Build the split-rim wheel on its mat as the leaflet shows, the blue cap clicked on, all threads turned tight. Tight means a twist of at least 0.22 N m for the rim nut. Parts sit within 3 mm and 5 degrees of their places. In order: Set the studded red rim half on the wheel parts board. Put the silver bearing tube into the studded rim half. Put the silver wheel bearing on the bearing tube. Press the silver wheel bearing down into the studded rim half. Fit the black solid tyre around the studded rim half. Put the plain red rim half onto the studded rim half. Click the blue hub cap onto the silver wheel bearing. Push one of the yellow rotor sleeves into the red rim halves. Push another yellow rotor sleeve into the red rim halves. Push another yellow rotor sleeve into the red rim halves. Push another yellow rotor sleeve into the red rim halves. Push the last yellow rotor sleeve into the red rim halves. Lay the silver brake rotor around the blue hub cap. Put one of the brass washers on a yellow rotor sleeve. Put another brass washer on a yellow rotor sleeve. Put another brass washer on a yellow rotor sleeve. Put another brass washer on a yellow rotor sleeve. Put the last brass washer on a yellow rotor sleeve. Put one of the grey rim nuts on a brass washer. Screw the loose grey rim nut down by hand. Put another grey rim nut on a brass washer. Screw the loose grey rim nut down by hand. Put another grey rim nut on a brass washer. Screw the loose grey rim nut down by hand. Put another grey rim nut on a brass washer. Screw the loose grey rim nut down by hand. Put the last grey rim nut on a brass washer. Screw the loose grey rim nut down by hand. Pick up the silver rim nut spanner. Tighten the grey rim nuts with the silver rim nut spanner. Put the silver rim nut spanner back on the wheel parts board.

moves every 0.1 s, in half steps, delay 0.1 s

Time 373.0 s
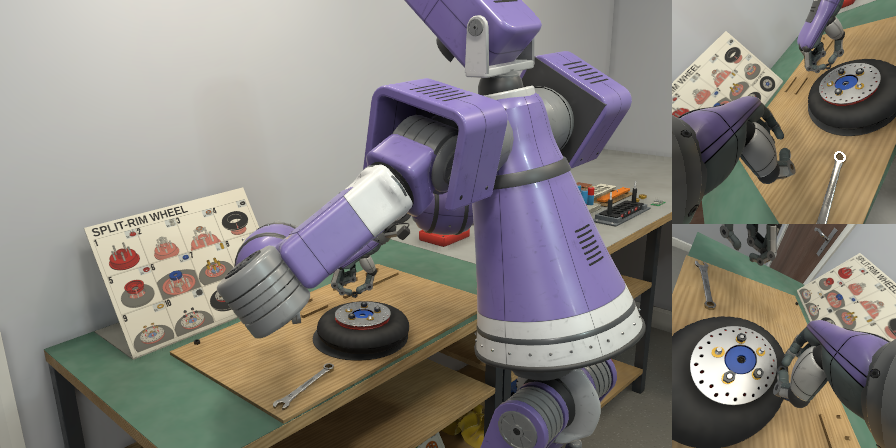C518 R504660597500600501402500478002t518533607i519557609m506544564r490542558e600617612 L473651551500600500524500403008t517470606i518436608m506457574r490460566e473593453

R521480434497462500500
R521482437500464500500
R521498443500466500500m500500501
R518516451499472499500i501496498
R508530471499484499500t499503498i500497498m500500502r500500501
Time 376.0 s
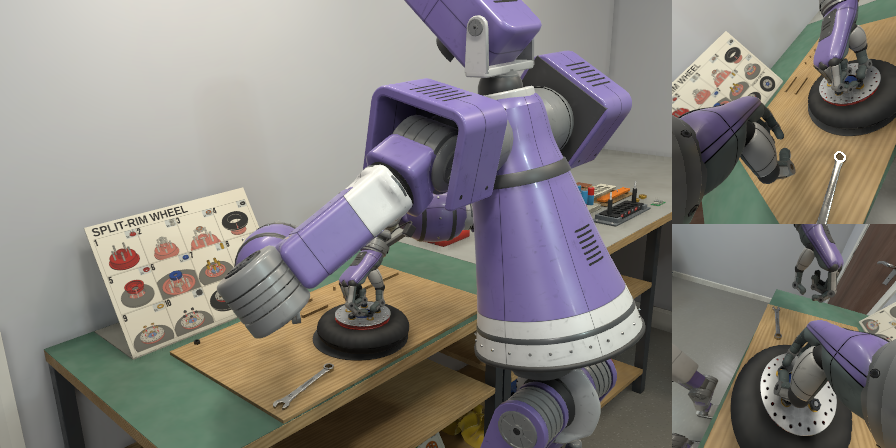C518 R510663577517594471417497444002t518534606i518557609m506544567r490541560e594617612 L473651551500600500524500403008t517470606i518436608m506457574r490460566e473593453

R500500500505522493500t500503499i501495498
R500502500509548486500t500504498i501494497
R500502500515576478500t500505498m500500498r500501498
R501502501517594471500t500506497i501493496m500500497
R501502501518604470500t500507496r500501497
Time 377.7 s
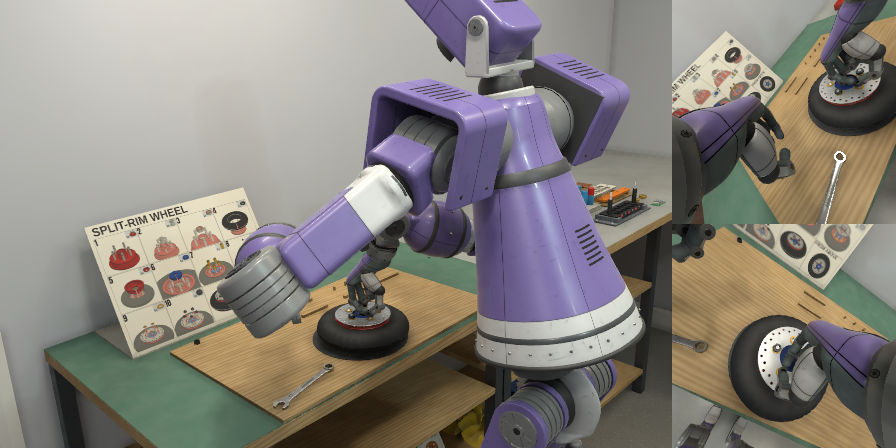C518 R511664578516595472436532570004t517532608i519556607m506545563r490543556e590628595 L473651551500600500524500403008t517470606i518436608m506457574r490460566e473593453

Rt500497499i499506500m500499503r500499502
Rt500500499m500499506r500499505
Rt501501499r500499505
R500500500501500501500m500500506r500499505
R500500500508498506500i500501500m500500506r500499505
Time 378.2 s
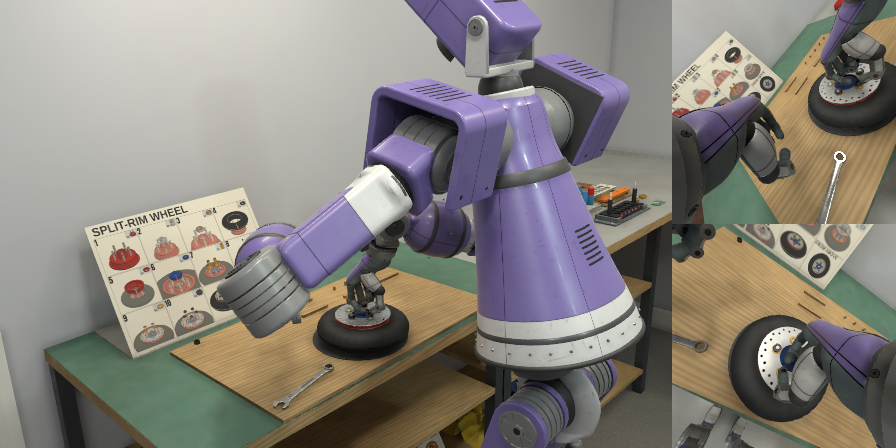C518 R511663578516595472435531570007t517531607i518562607m506544569r490542561e590628595 L473651551500600500524500403008t517470606i518436608m506457574r490460566e473593453

R501502499518496511500m500500502r500499504
R503502497525496512500m500500502r500499503
R504504496528496515500m500500502
R504506496530496518500
R504508496532494517500e520502501
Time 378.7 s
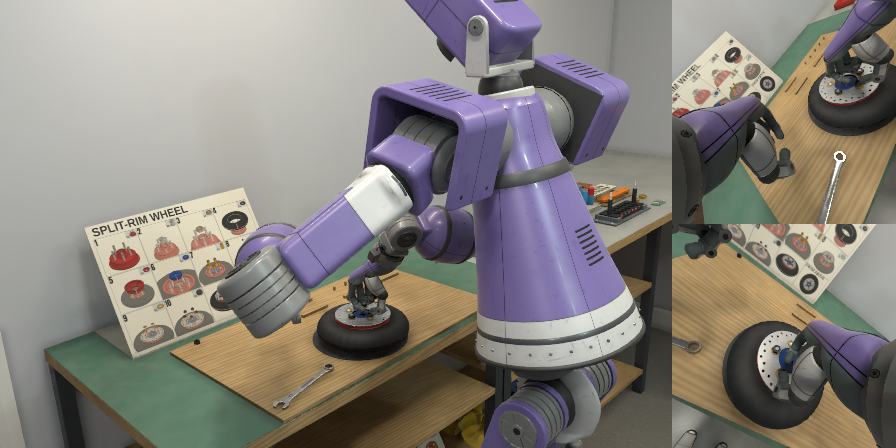C518 R511664578504600494431507572006t518532605i518563608m507544574r490540566e594629594 L473651551500600500524500403008t517470606i518436608m506457574r490460566e473593453

R506508497531494515500t500499501e517502501
R504510499528496515500e517502498
R504510499517498509500
Rt500497504
hold
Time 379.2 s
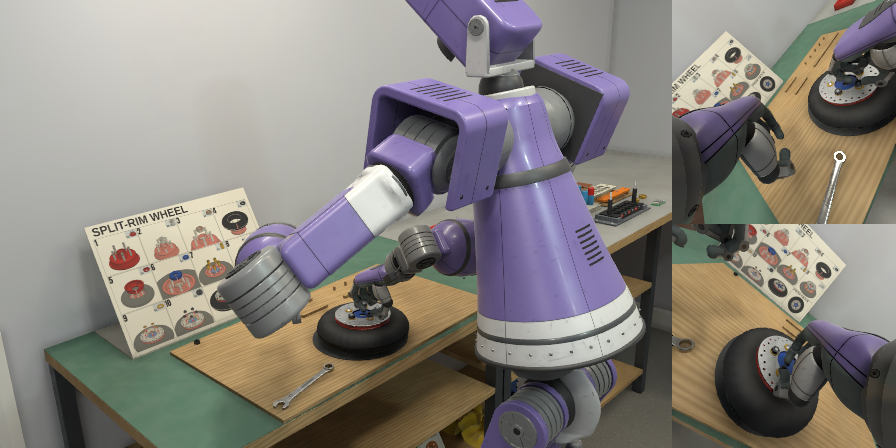C518 R511664578493599512429487569004t518534604i518563608m507544574r490540566e596629594 L473651551500600500524500403008t517470606i518436608m506457574r490460566e473593453

R501508501500500500500t500495505
hold
Rt500492505i500502500
R503502503500506500500t500491505
R503496503500510500500t500491505
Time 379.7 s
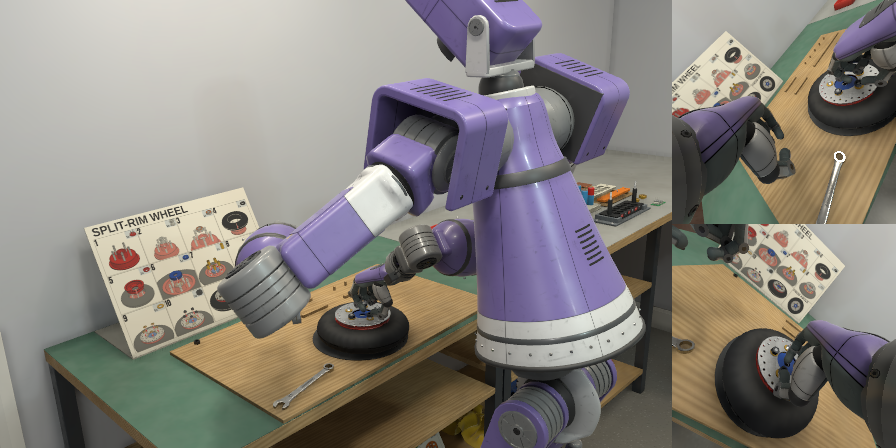C518 R511663578493599512430486570008t517530606i518564608m506544574r490540566e596629594 L473651551500600500524500403008t517470606i518436608m506457574r490460566e473593453

R500494500500508500500t500495502
Rt500502498
R500502500t500504497
R500510500
R500512500
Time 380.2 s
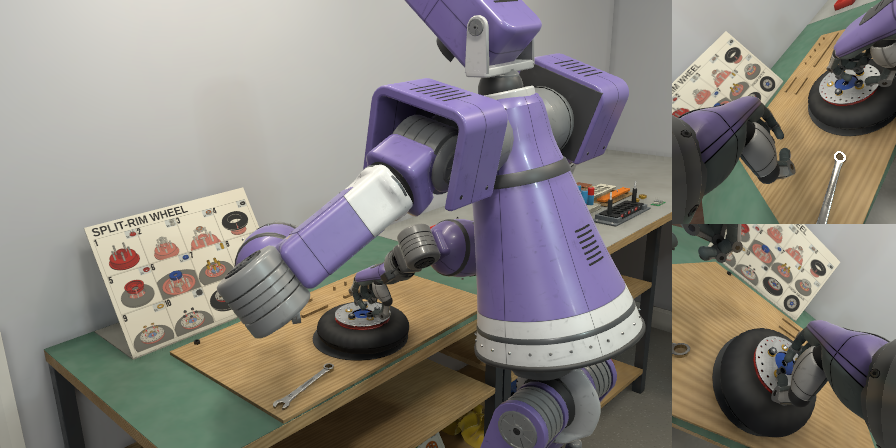C518 R511663578494599513432486572011t517529606i518565608m506544574r490540566e596630593 L473651551500600500524500403008t517470606i518436608m506457574r490460566e473593453

R500510500
hold
hold
hold
R500500500500496500500
R500500500501486499500t500501499i500497499m500500499
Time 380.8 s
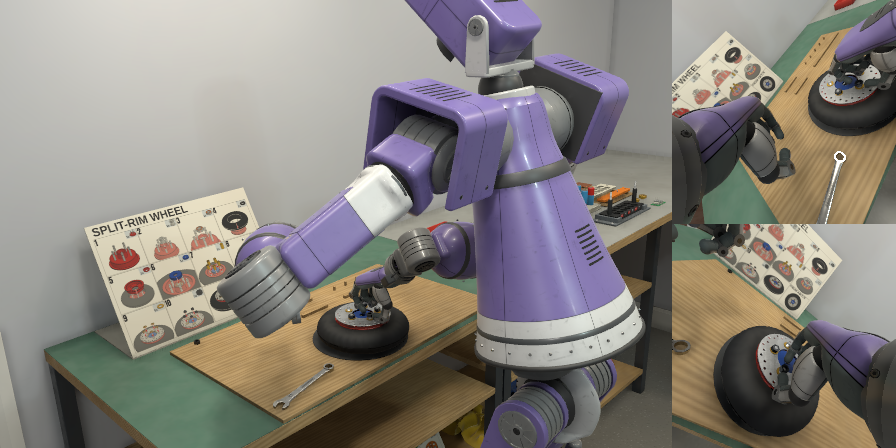C518 R511665578493599512432486572010t517529606i518565608m506544574r490540566e596630593 L473651551500600500524500403008t517470606i518436608m506457574r490460566e473593453

R499500501503450494500t500501500i500498500m499500500
R499500501506414489500i500499500e523448590
R499500501506396486500t500504499i500496499m500500499r500500499
R500500500505394485500t501500500i500499500m500500501r500500501
R499500499505390485500t500503499i500497499m500500499r500500499e491408596
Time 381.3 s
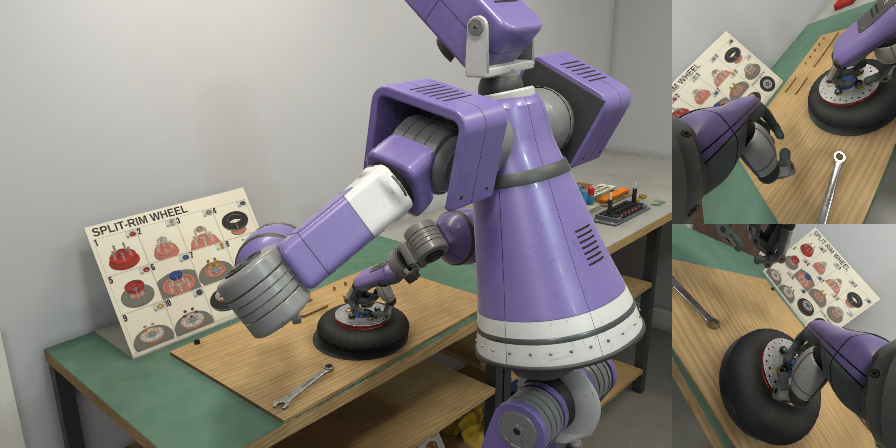C518 R511665578494599513402492518006t517531606i518562607m506544573r490540565e600617612 L473651551500600500524500403008t517470606i518436608m506457574r490460566e473593453

R499500499506390486500t500500501i500501501m500500501r500500501
R497498500503392486500
R499498499503396486500
R497496500505400487500
R496498501505404487500
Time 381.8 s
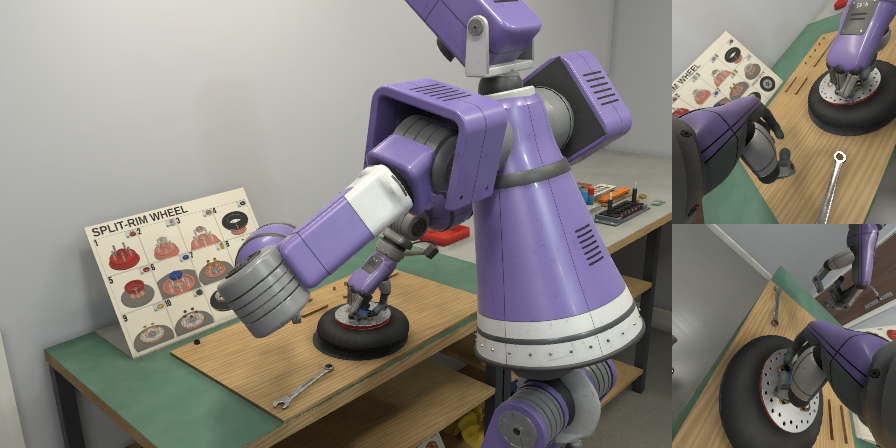C518 R510665578494599514430505429006t518532606i518562608m506543574r490540566e586592629 L473651551500600500524500403008t517470606i518436608m506457574r490460566e473593453

R497500500505402485500
R499500499505396485500
R499498496505390485500
R500498494505392485500
R502498496508390485500
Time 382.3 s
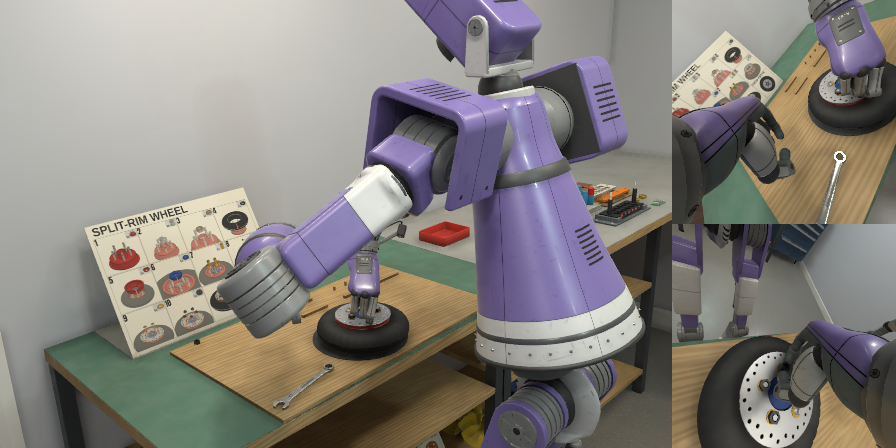C518 R510665578493599513515514402006t518532606i518562608m506543574r490540566e564587624 L473651551500600500524500403008t517470606i518436608m506457574r490460566e473593453

R503500497508390485500e410488444
R501500499506418489500
R499500499503462494500
R501500501503490497500
R501500501
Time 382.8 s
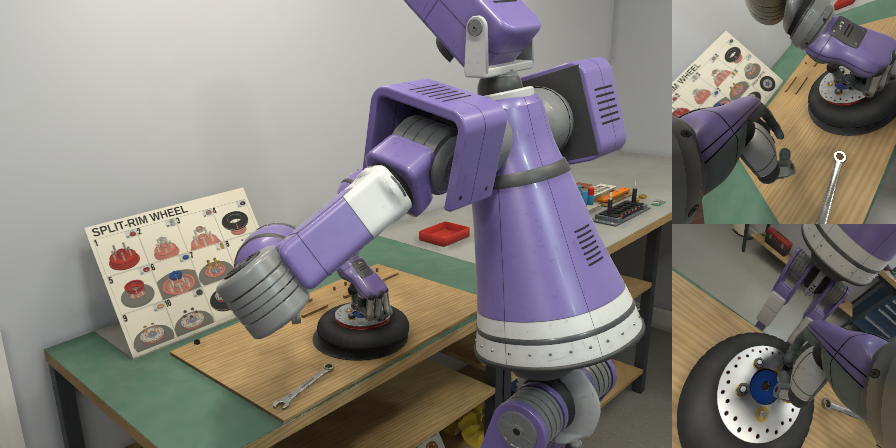C518 R510665577493599512574513434006t518532606i518562608m506543574r490540566e551585615 L473651551500600500524500403008t517470606i518436608m506457574r490460566e473593453

Rt500501500i500499500
R499500499500502500500t500505500i500495500
R500500500499506501500
R500500500497518503500i501495500
R500500500498534504500t500500499i500498499
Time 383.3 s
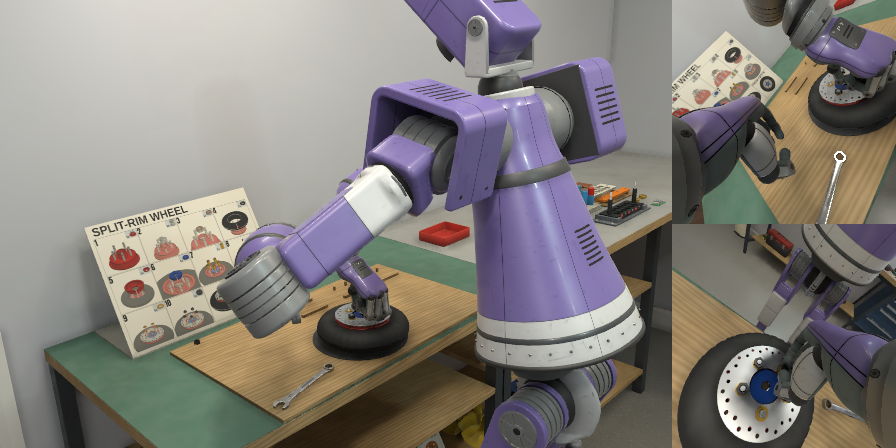C518 R510665577493599513572514431002t517535607i518560609m506543574r490540566e553585616 L473651551500600500524500403008t517470606i518436608m506457574r490460566e473593453

R499502501497560508500t501503497i501495497m500500498r500500498
R500502503494586511500t501507495i501492495m500500497r500500497e568506544
R498500504494602514500t502508495m500500497
R500500503494606514500t502509497i502491496m500500497r500500497
R500500503492604515500t501508497m500500497r500500497e583502537
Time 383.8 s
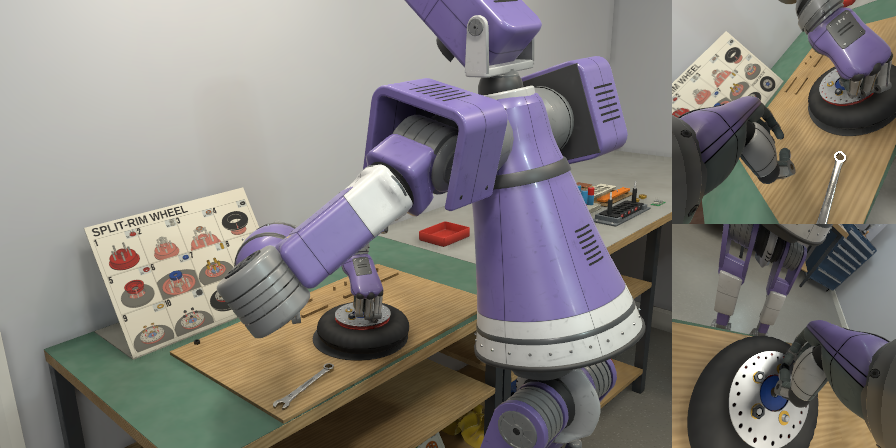C518 R510665577494599514510514402000t518536605i518558608m506543571r490540563e570587626 L473651551500600500524500403008t517470606i518436608m506457574r490460566e473593453

R501500501491604514500m500500497e591522525
R501500499491604514500i501491495m500500497r500500497e605572499
R503502500492606515500m500500497e609598473
R501502501495606515500
R501500501495608515500m500500497r500501497
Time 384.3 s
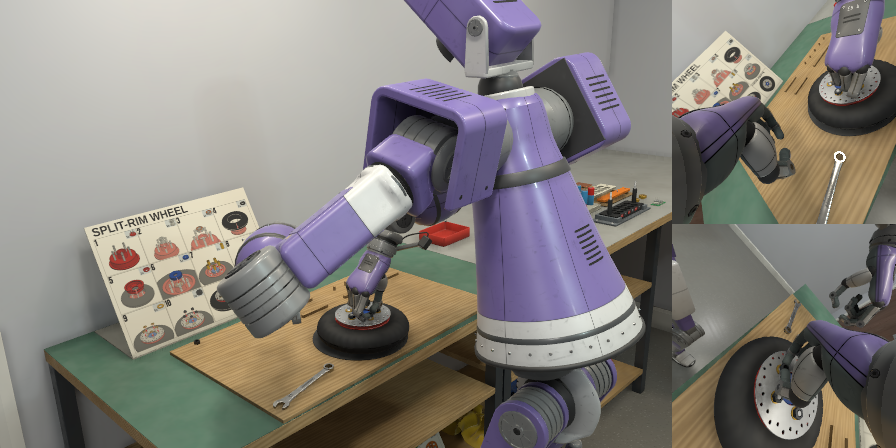C518 R510665578495599513424504435000t517536605i518558609m506544566r490540559e594603625 L473651552500600500524500403008t517470606i518436608m506457574r490460566e473593453

R500500500494608517500
R500500500494606517500
R500500500495608515500t502508498i502490494m500501499r500501499
R500500500494608514500
R500500500494608514500e478568387
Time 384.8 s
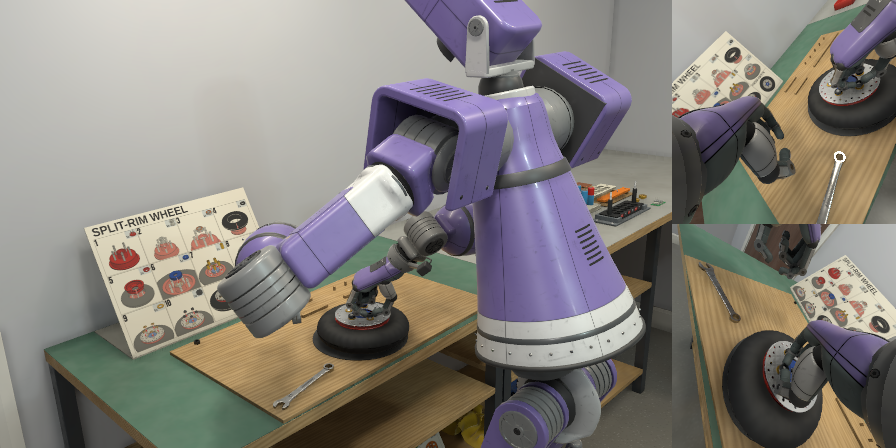C518 R511665578494599512404491527001t517535605i518558609m506544563r490542556e603626601 L473651551500600500524500403008t517470606i518436608m506457574r490460566e473593453

R500500500497608514500
R501500499498582510500
R499500499500542506500
hold
hold
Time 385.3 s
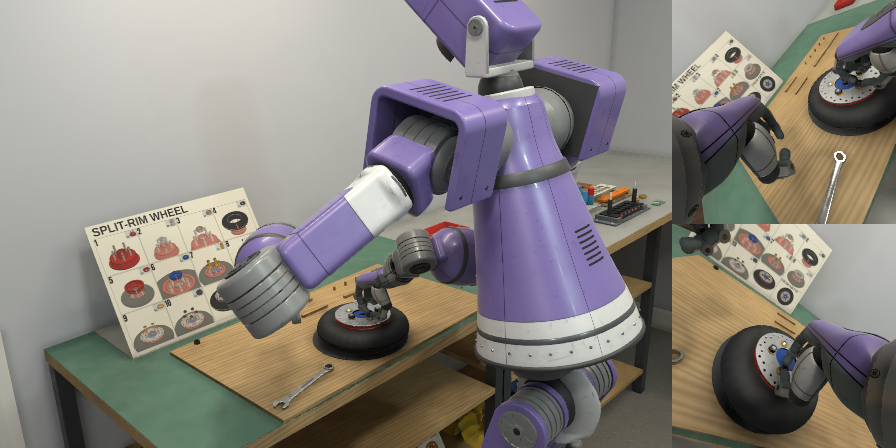C518 R511665578493599512442486580002t516534606i518558609m506544563r490542556e597634583 L473651551500600500524500403008t517470606i518436608m506457574r490460566e473593453

Ri502491494m500501499r500501500
R500502500501496499500t501504498i501496497
R500502500500486497500t500499500i500500501m500499500r500499500
R497502500503450492500i500501500m500499501r500499500e519478559
R496500501506414489500t500498501i500502500
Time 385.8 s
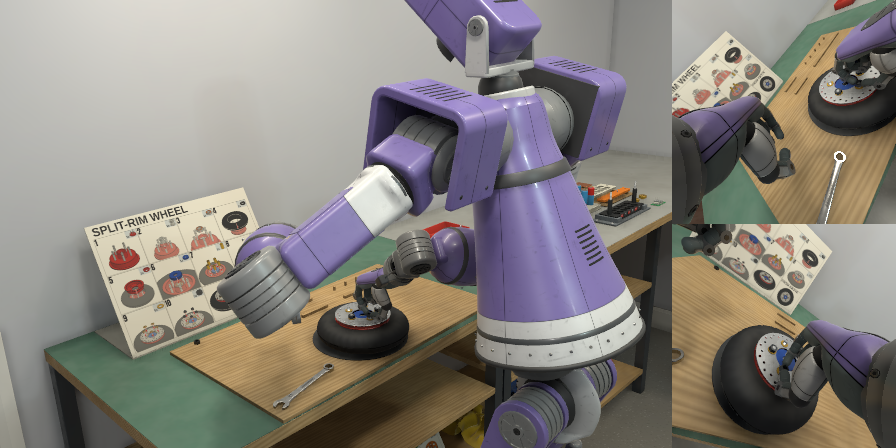C518 R511665578494599512435487575003t517534606i518559610m506545563r490542556e599632589 L473651551500600500524500403008t517470606i518436608m506457574r490460566e473593453

R499500501506394486500t500497500i500502499
R499500501506392486500t500497500i500503500e517428615
R499500501506392486500t499497500i499502500
R499500501506390486500t500499500i500502500m500500501r500500501
R497498500505390485500t501501500i500501499m500499505r500499505
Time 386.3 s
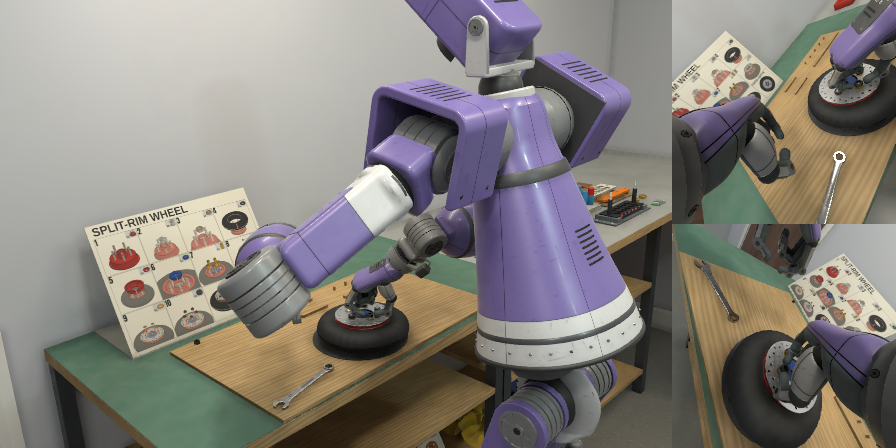C518 R510665578494599514401495491008t516530607i518562609m506544563r490542556e601614616 L473651551500600500524500403008t517470606i518436608m506457574r490460566e473593453

R497498500505390485500t501502500m500500506
R497498500503392486500m500500506r500499506
R499498499503396486500m500500506r500499505
R497498500505394485500r500499504
R497500497505392485500r500500503
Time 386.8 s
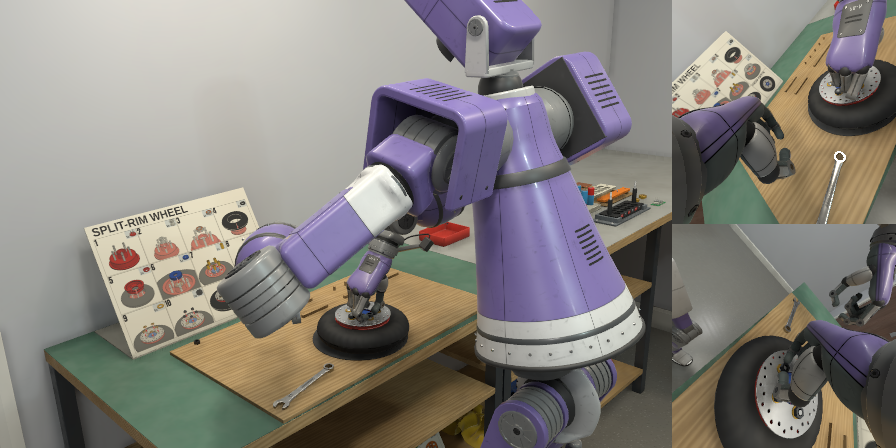C518 R510665578494599514452509413007t517531607i518563608m506544572r490540564e582593628 L473651551500600500524500403008t517470606i518436608m506457574r490460566e473593453

R499498496505390485500m500500501
R500498494506388486500m500500501
R502500496508390485500
R502500496508396485500
R500498497503430489500e438486465
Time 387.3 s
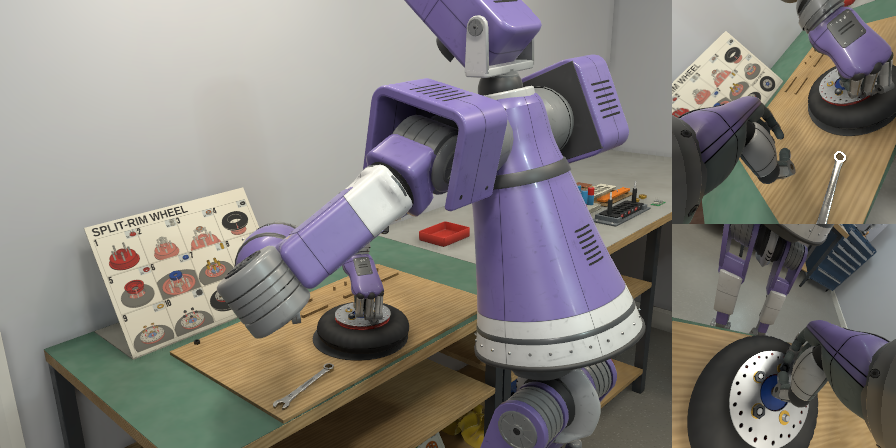C518 R510665577493599513546515413006t517532607i518563608m506543574r490540566e559590619 L473651551500600500524500403008t517470606i518436608m506457574r490460566e473593453

R500498500503470494500
R501500501501494499500
hold
hold
R499500499500504500500t500502500i500497500
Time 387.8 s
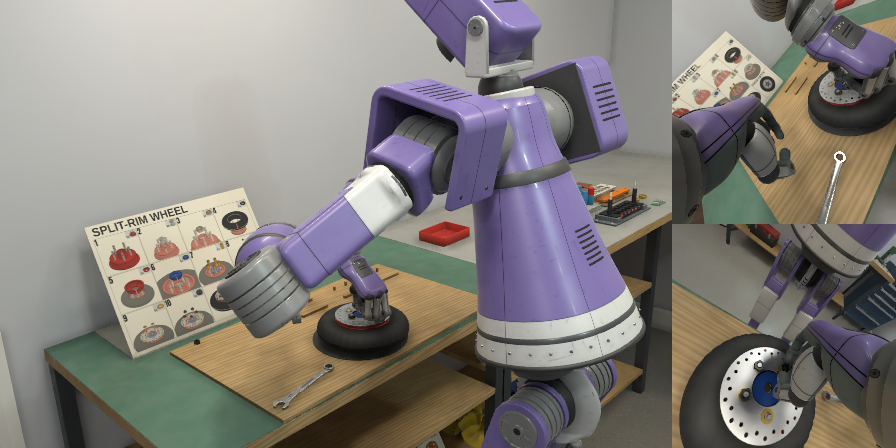C518 R510665577493599513565514425006t517532607i518563608m506543574r490540566e555589617 L473651551500600500524500403008t517470606i518436608m506457574r490460566e473593453

R500500500500510500500t500505500i500495500
R501500501500524503500i500495500
R501500501497544506500i501494500
R499500501495570510500t501499498i501498498
R500502503495592513500t501503496i501495496m500500498r500500498
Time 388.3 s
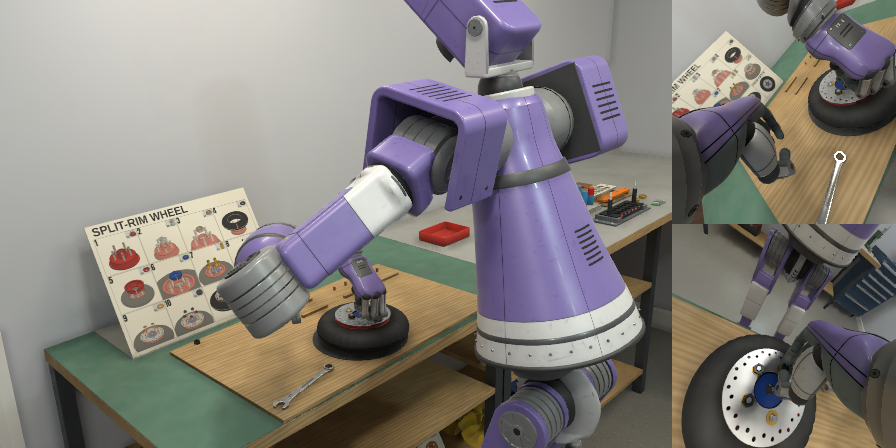C518 R510665577494599513545514412001t517534607i518559609m506543574r490540566e563590621 L473651551500600500524500403008t517470606i518436608m506457574r490460566e473593453

R500502503494602514500t501507495i501492494m500500497r500500497e588508539
R500500503492604515500m500500497
R500498503492602515500t502508498i502491496m500500497r500500497
R501498501492602515500m500500497r500500497e586532508
R501498501492602515500t501507498m500500497e590562485
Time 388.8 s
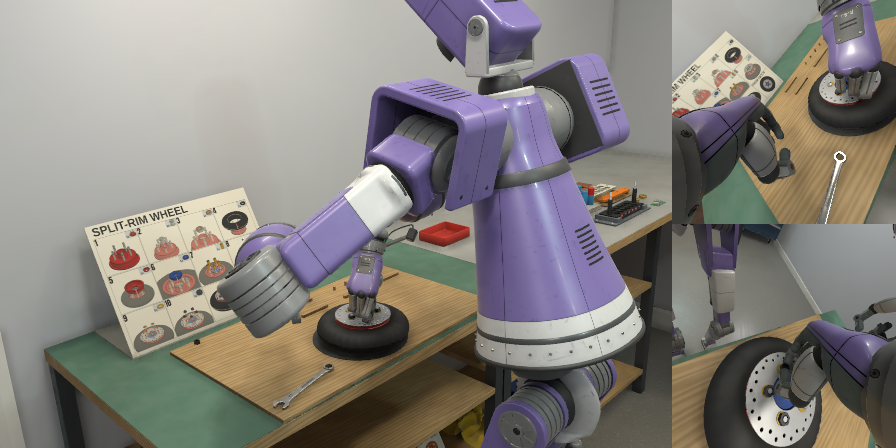C518 R510665578494599514455510411000t518535605i519558608m506543570r490540562e585594628 L473651551500600500524500403008t517470606i518436608m506457574r490460566e473593453

R501500501491604514500i501490494m500500497r500500497
R501500501492606515500m500500497
R500500500495606515500
R500500500495606515500m500500497r500501498
R500500500494608514500
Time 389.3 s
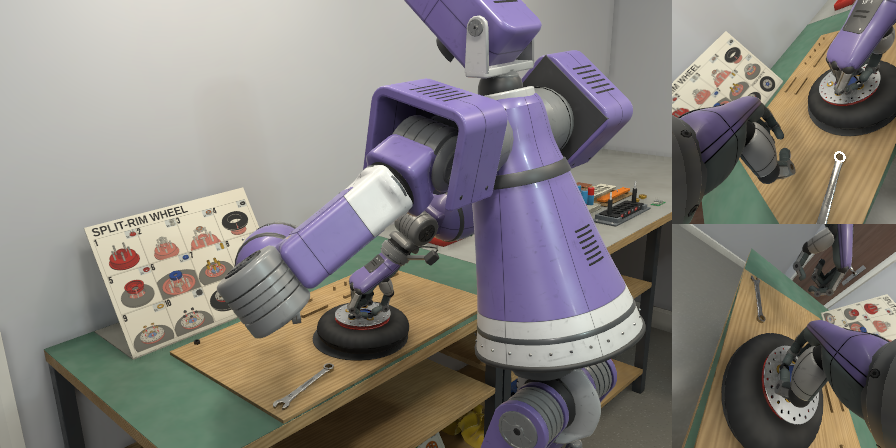C518 R511665578494599512401496485001t517535605i518558609m506544566r490541559e602616613 L473651551500600500524500403008t517470606i518436608m506457574r490460566e473593453

R500500500494606514500
R500498500495606515500m500501498r500501498e483568390
R501498499497608514500
R500498497495600513500
R500500497497568508500e465524426
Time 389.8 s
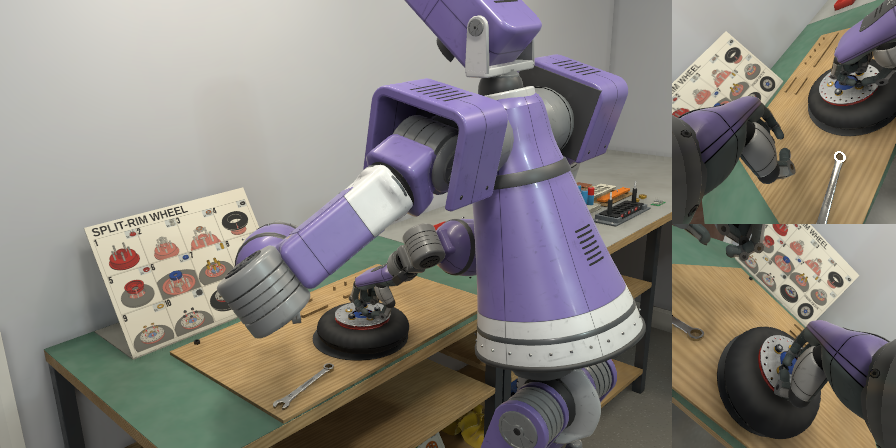C518 R511665578493599512432487572002t517534606i518558608m506544563r490542556e598633584 L473651551500600500524500403008t517470606i518436608m506457574r490460566e473593453

R499502499500528503500
R499502499
hold
Rt502507497i502493496r500501500
R499502499500496497500t501503499i501497498
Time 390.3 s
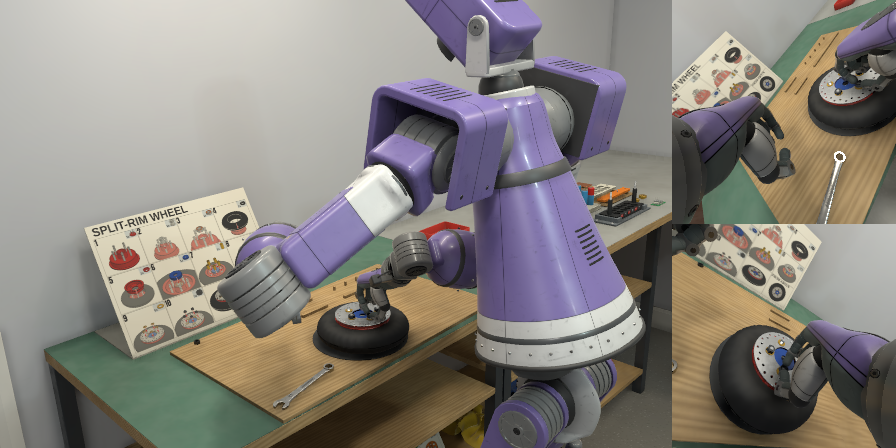C518 R511665578493599513449486585002t517534606i518558608m506545562r490542556e596634581 L473651551500600500524500403008t517470606i518436608m506457574r490460566e473593453

R499502499500488497500t500499500i500501500r500499500
R497502500503454494500t500498500r500499500
R497500503506416489500t500497500i499502500e535466591
R500500503506396486500t500497500i500502500
R499500501506392486500i500502500e525434616
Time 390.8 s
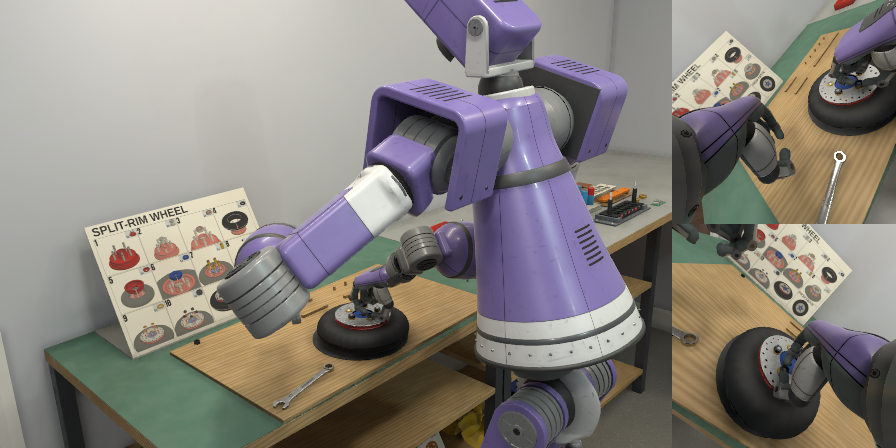C518 R511665578494599513413488548006t517531606i518560608m506545562r490542556e601628597 L473651551500600500524500403008t517470606i518436608m506457574r490460566e473593453

R499500499506392486500t500498500
R497500500506390486500t500501500i500502499m500499502r500500502
R499500499505390485500m500499506r500499505
R499498501505392485500m500498507r500498508
R499498501505392485500m500499507
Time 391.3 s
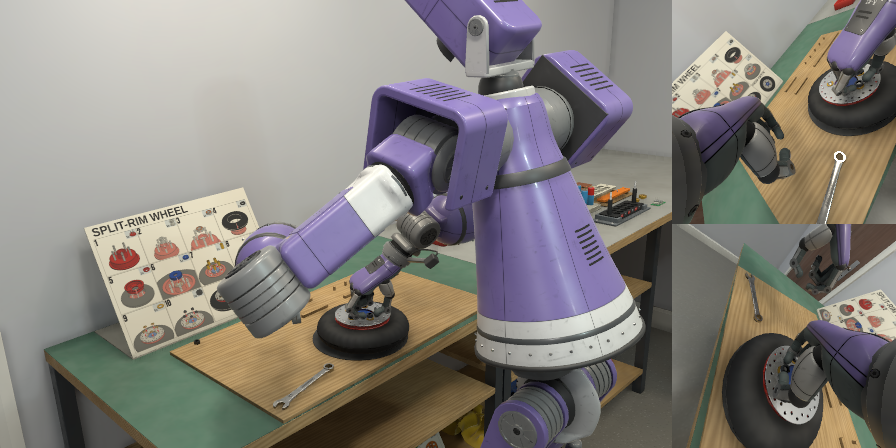C518 R510665578494599514412501453006t517531606i518562607m507543568r490541560e597607622 L473651551500600500524500403008t517470606i518436608m506457574r490460566e473593453

R499498501505394485500m500500506r500499505
R497498500503396486500m500501504r500500503
R496498498503398486500
R497498497506396486500m500501501
R499500496506392486500
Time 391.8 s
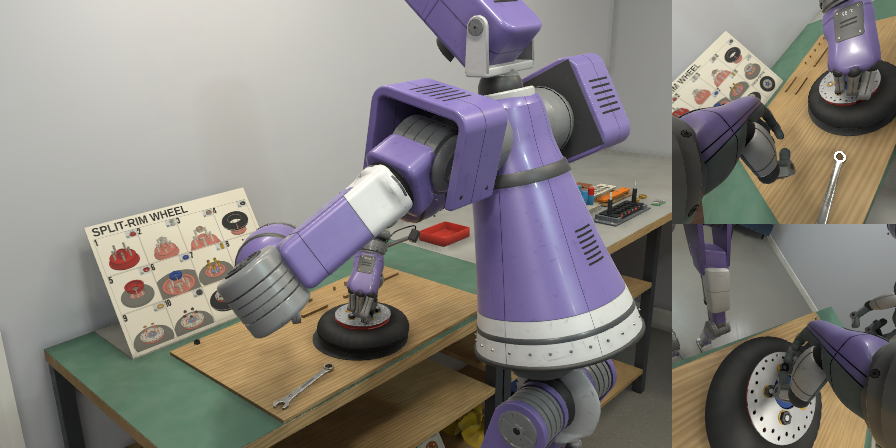C518 R510665578493599514487513402007t517531606i518563607m507543573r490540566e576592626 L473651551500600500524500403008t517470606i518436608m506457574r490460566e473593453

R502500496505390485500
R502498496506392483500e404484455
R500498497506420489500
R499498499503466494500
hold
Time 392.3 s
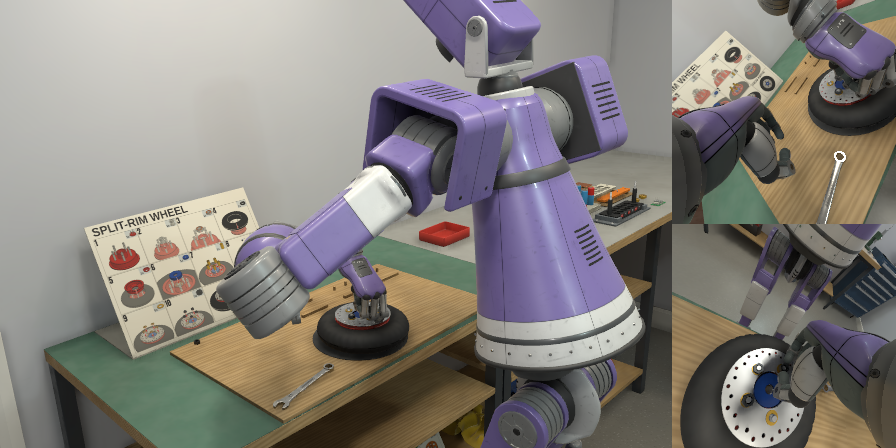C518 R510665577493599513558514420007t517531606i518563607m507544574r490540566e558590618 L473651551500600500524500403008t517470606i518436608m506457574r490460566e473593453

R501500501
Rt500501500i500499500
R500500500500502500500t500505500i500495500
R500500500500506500500
R500500500500520503500i500495500
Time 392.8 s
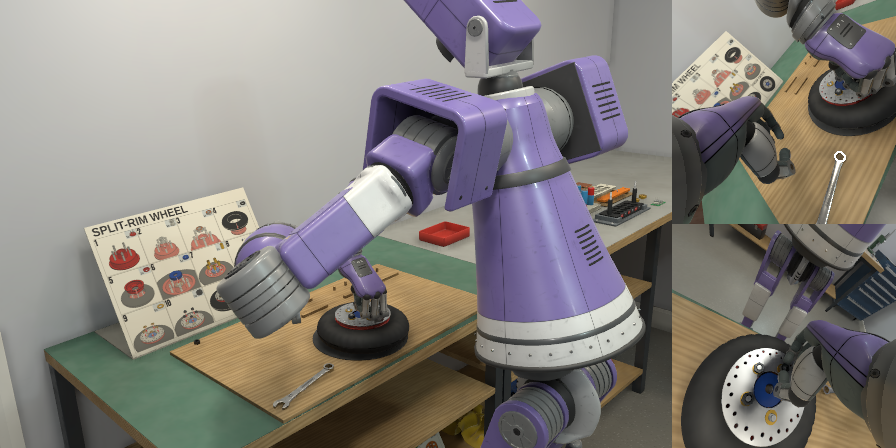C518 R510665577494599513557514419002t517535606i518560608m507544574r490540566e558590618 L473651551500600500524500403008t517470606i518436608m506457574r490460566e473593453

R500500500497536506500t500498500i500499500
R499502501497560508500t501501498i501496497m500500499r500500499
R500502503494586511500t501506497i501493496m500500497r500500497e571506535
R498500504494600514500t502508496i502491495
R501500504494604514500t501508497m500500497r500500497
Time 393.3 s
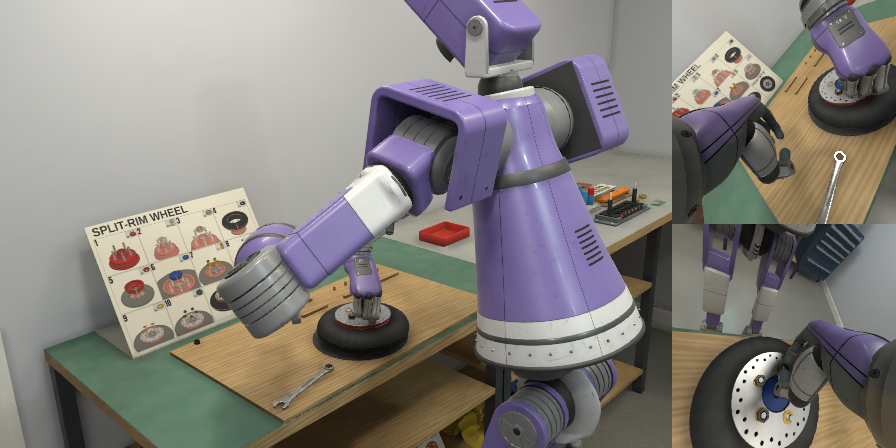C518 R510665577494599514499514401001t518535605i518559608m507544571r490540563e572591625 L473651551500600500524500403008t517470606i518436608m506457574r490460566e473593453

R501500504491602514500t501508497i502490495m500500497r500500497
R503500503491602514500m500500497
R503500500494602514500i502489494m500500497r500500497
R501502499494600514500m500500497r500501497
R501502499492602515500
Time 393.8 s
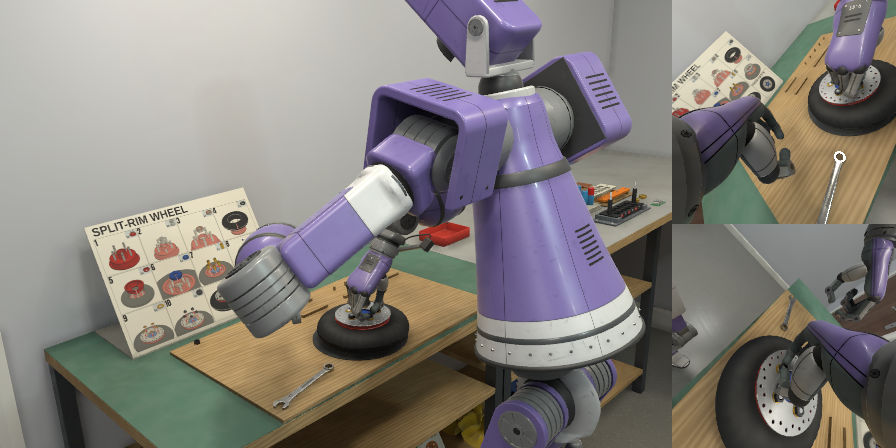C518 R510665578495599513420504440001t518536605i519559609m507544567r490540559e593600626 L473651551500600500524500403008t517470606i518436608m506457574r490460566e473593453

R501502499492606515500t501507498m500500497r500501498
R501500499494604514500
R501500499495606515500m500501498r500501498
R499500499495602515500
R499500499495606515500e483574393
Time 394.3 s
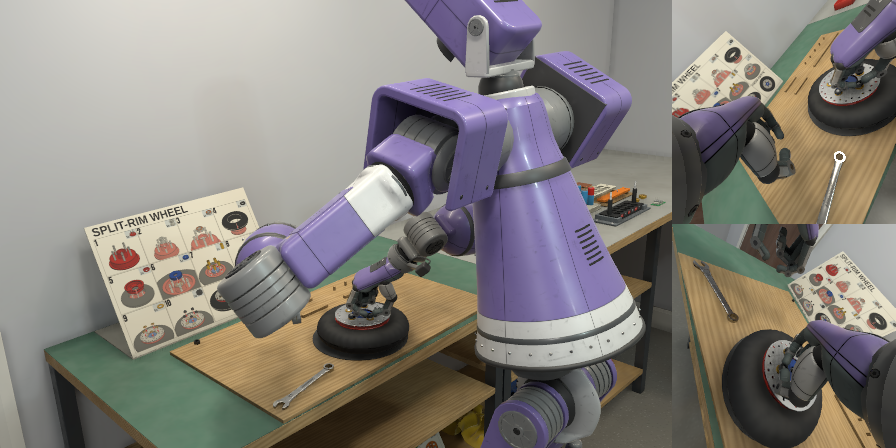C518 R511665578494599512405491530001t517535605i519558609m507545564r490542556e602623605 L473651551500600500524500403008t517470606i518436608m506457574r490460566e473593453

R499500499495604513500
R500502497495604513500e455550389
R500502497498578510500
R500502497500538506500
hold
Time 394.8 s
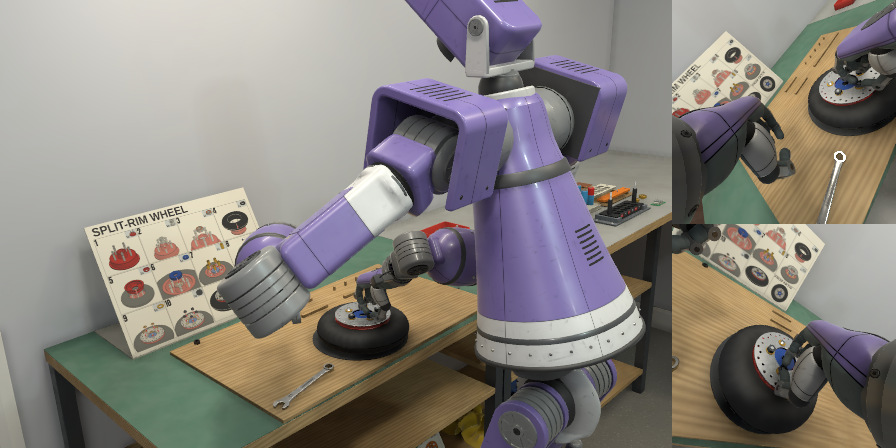C518 R511665578493599512450486586002t517534606i519558608m507545564r490542556e595634583 L473651551500600500524500403008t517470606i518436608m506457574r490460566e473593453

hold
Ri501492494m500500499r499501500
R499502499500496497500t501504498i500496497r500501500
R497502500500486497500t500499500i501500500m500500501r500499500
R497500500503450494500i500501500m500500501r501499500
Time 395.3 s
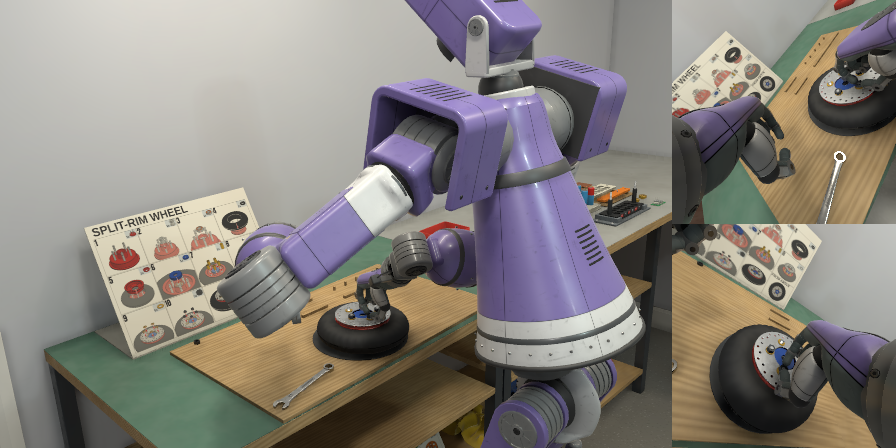C518 R511665578494599512447486584002t517534606i519558608m507545563r490543556e595633584 L473651551500600500524500403008t517470606i518436608m506457574r490460566e473593453

R496500501506414489500t500498500i500502500e534464593
R498502504508396485500t500497500i500502500
R500500503508392485500t500497500i500502500e525430616
R499498501506388486500
R497500500503390486500i499502500m500499502r500500502
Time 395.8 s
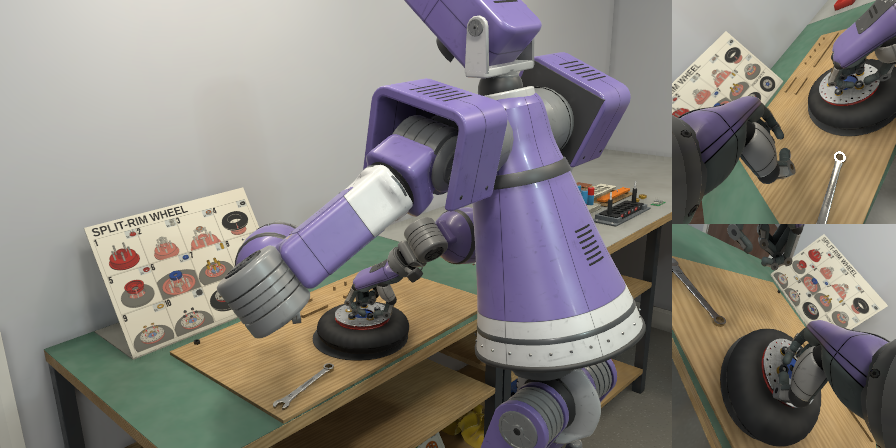C518 R511665578494599514401493511008t517530606i519561608m507545564r491542556e601619610 L473651551500600500524500403008t517470606i518436608m506457574r490460566e473593453

R497500500503390486500t500501500m500499505r500499505
R499500499505390485500m500499507r499499505
R499498501506396486500m500500506r499499506
R497498503505398487500m500500505r500499505
R497498500503400486500
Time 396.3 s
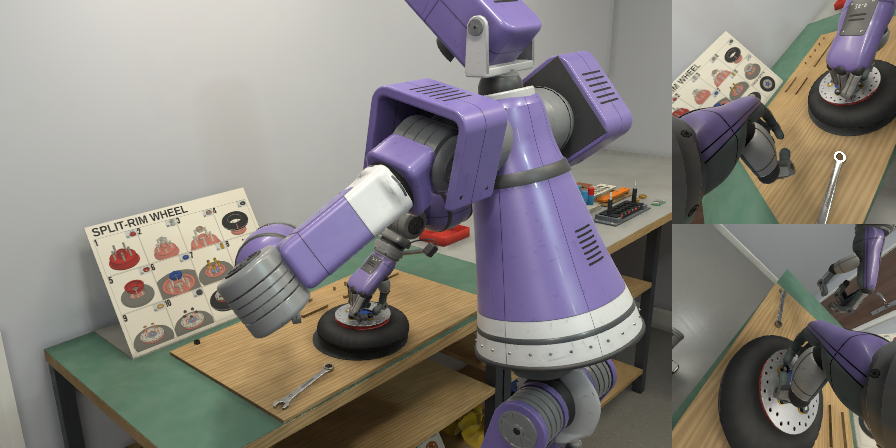C518 R510665578494599514435506424007t517531606i518562608m507544572r490540563e589596628 L473651551500600500524500403008t517470606i518436608m506457574r490460566e473593453

R497498497503402486500m500500502r500500502
R499498499506400486500r500500501
R500500497506394486500
R500498497505390485500r500500501
R500498497506394483500e406488454
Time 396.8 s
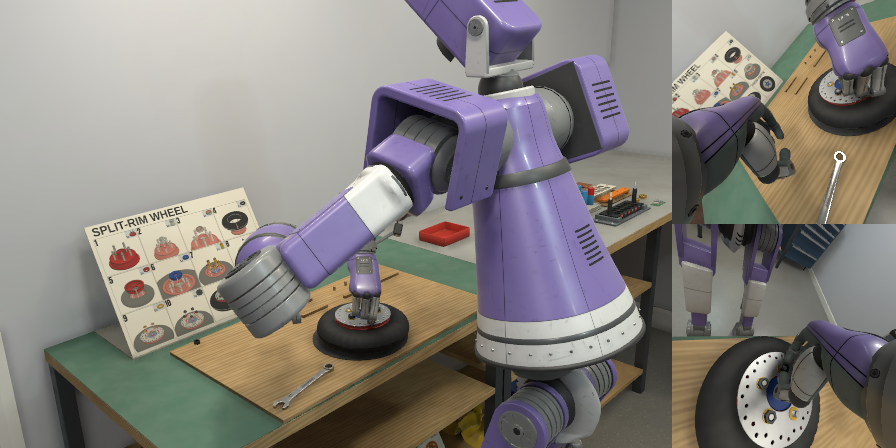C518 R510665577493599513523514404007t517531606i518562608m507544574r490540566e567590624 L473651551500600500524500403008t517470606i518436608m506457574r490460566e473593453

R500498497506418489500
R500500497503460494500
R500500500
R500500503501500499500
hold
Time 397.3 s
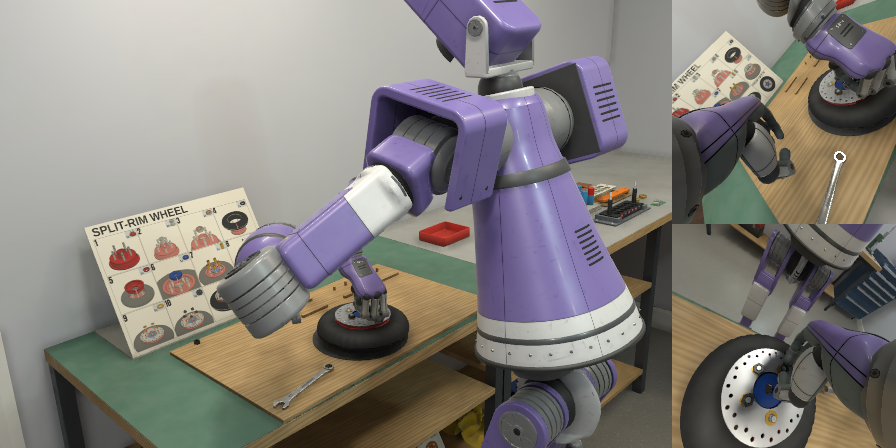C518 R510665577493599513557514419007t517531606i518562608m507544574r490540566e557588619 L473651551500600500524500403008t517470606i518436608m506457574r490460566e473593453

Ri500499499
R500500500500502500500t500505500i500494499
R501500499499506501500i500495500
R500500500500518503500i500495500
R499500501498534504500t500498500i500499500
